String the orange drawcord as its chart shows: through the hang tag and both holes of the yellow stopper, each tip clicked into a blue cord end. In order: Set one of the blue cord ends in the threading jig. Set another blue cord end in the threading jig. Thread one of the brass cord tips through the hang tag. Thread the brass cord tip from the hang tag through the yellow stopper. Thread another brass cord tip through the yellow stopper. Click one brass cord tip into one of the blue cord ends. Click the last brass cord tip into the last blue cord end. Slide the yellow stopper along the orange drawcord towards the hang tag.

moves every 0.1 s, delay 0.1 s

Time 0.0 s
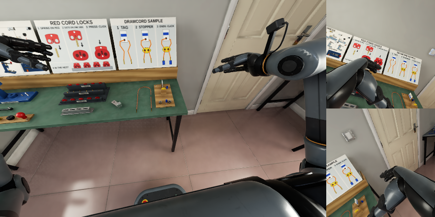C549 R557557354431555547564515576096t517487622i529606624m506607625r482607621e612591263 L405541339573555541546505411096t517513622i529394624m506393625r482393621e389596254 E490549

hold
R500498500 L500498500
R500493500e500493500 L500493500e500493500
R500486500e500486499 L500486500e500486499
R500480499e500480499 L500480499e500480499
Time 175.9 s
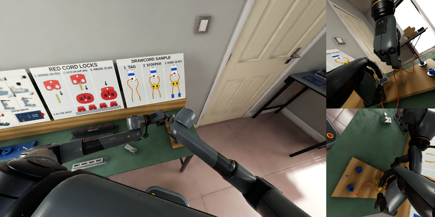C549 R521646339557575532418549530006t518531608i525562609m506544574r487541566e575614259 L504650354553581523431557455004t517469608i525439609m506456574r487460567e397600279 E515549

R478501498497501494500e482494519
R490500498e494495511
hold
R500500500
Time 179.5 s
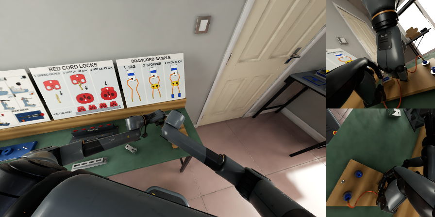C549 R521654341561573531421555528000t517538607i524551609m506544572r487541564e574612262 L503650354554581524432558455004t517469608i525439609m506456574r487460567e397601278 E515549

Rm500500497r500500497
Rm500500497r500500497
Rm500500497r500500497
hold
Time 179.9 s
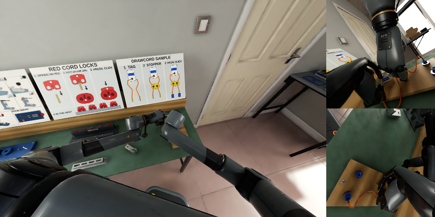C549 R521654341561573531421555528000t517538608i524551609m506544569r487541561e574612262 L503650354554581524432558455004t517469608i525439609m506456574r487460567e397601278 E515549

Ri500494496m500500497r500501497
hold
R501500498m500500497r500501498
R501500496
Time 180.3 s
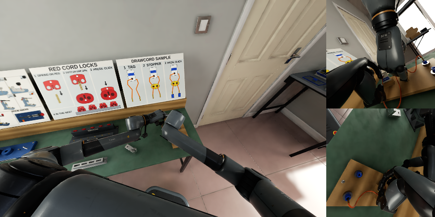C549 R521654341561573531421555528000t517538608i524551609m506544566r487542558e574612262 L503650354554581524432558455004t517469608i525439609m506456574r487460567e397601278 E515549

R501500494
R501501492
R501501489
R502500486
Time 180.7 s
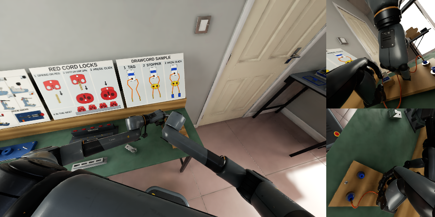C549 R522655338561573531421554528000t517538608i524551609m506544564r487542557e575613259 L503650354554581524432558455004t517469608i525439609m506456574r487460567e397601278 E515549

R503500483
R502501483
R501501486
R501500492
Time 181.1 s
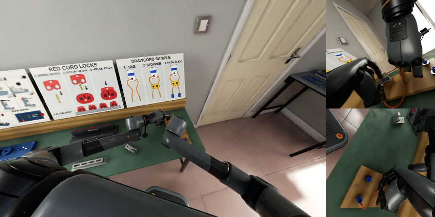C549 R522655331561573531421554528000t517538608i524551609m506544564r487542557e578615255 L503650354554581524432558455004t517469608i525439609m506456574r487460567e397601278 E515549

hold
R500500499
hold
hold
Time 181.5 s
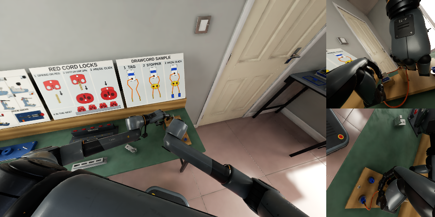C549 R523655330561573531421555528000t517538608i524551609m506544564r487542557e578615254 L503650354554581524432558455004t517469608i525439609m506456574r487460567e397601278 E515549

hold
hold
hold
hold
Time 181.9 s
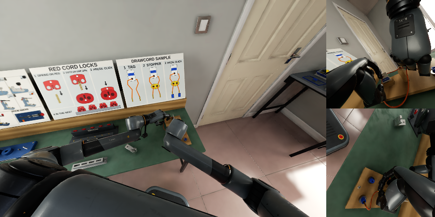C549 R523655330561573531421555528000t517538608i524551609m506544564r487542557e578615254 L503650354554581524432558455004t517469608i525439609m506456574r487460567e397601278 E515549

hold
hold
hold
R500498500499500503500
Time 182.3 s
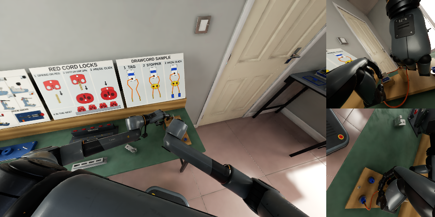C549 R523655330561573531421555528000t517538608i524551609m506544564r487542557e578615254 L503650354554581524432558455004t517469608i525439609m506456574r487460567e397601278 E515549

R500496501498499506500
R501494502496498509500
R502492502493497513500
R502490503492497515500
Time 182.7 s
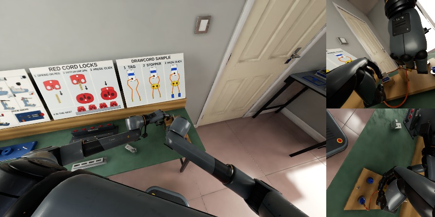C549 R522653330552580529415547524000t517538608i524551609m506544564r487542557e580615253 L503650354554581524432558455004t517469608i525439609m506456574r487460567e397601278 E515549

R502489503492497516500
R502490504492497517500
R502493506491497517500
R503495509491496516500
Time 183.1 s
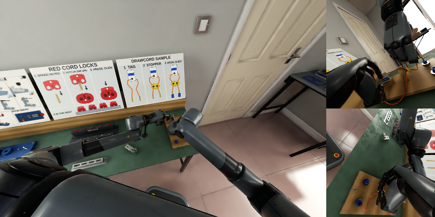C549 R522649331530593520405527515000t517538608i524551609m506544564r487542557e582614252 L503650354554581524432558455004t517469608i525439609m506456574r487460567e397601278 E515549

R503496511492496517500
R503497511492497517500
R503498510492497516500
R503498510492497516500
